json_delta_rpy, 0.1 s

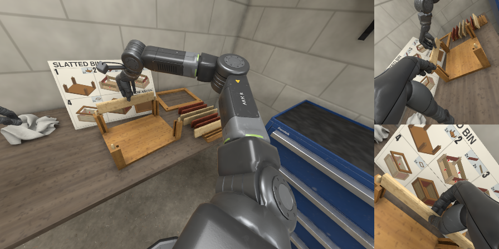R 616 -350 164, -1 -2 -100, 99 -12 0, 3, tips 15 35 124, 19 54 125, 5 53 123, -12 51 122, -28 53 109. L 578 21 213, 1 -35 -94, -2 94 -35, 96, tips 15 12 123, 21 -106 124, 4 -106 125, -13 -107 122, -28 -104 102. Base. Head -54 36. Camera 125 -73 477, 37 -66 -65, -80 -58 13

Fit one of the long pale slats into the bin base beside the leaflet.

{"right": {"position": {"x": 0.5, "y": -0.1, "z": -2.0}, "grip": 0.00}}
